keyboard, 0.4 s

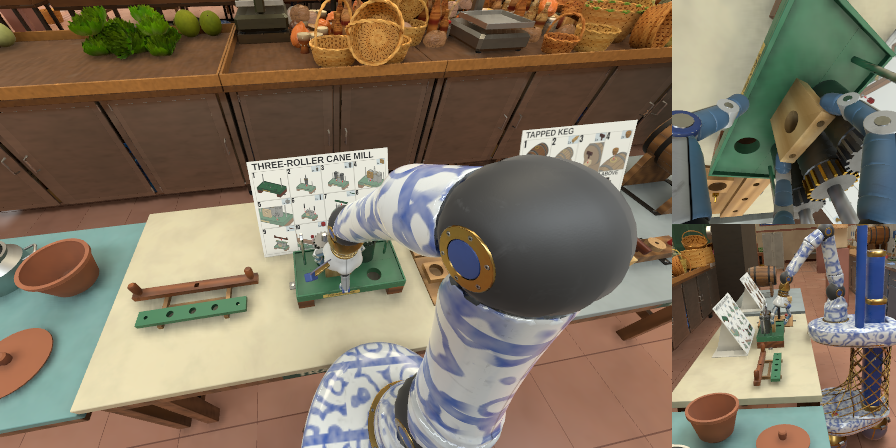R 10 600 385, -5 96 26, -16 -27 95, 77, tips 0 -46 147, 41 23 147, -41 23 147. Base. Head -5 48. Camera 722, 0 74 67, 100 0 0

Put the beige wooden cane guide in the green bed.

> x1 thumb 0 -10 0 index 15 10 6 middle -15 10 6
